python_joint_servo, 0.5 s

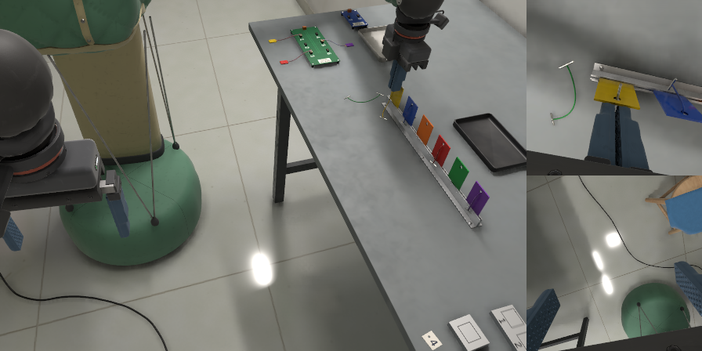R joints 93 9 -79 72 -90 101 -117, 873 133 258, 0 0 -100, 0 -100 0, 110. L joints -42 64 54 117 76 -106 -78, 436 735 80, 0 0 -100, 99 12 0, 2. Torso joints 584. Camera 1208 295 695, -66 12 -74, 17 99 2
right.servo_j([1.630, 0.159, -1.386, 1.253, -1.579, 1.769, -2.042])
right.gripper.move(0.110)
left.servo_j([-0.740, 1.116, 0.949, 2.047, 1.333, -1.844, -1.357])
left.gripper.move(0.002)
torso.move(0.584)

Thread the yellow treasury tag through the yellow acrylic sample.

left.servo_j([-0.740, 1.115, 0.950, 2.049, 1.333, -1.845, -1.357])
left.gripper.move(0.017)
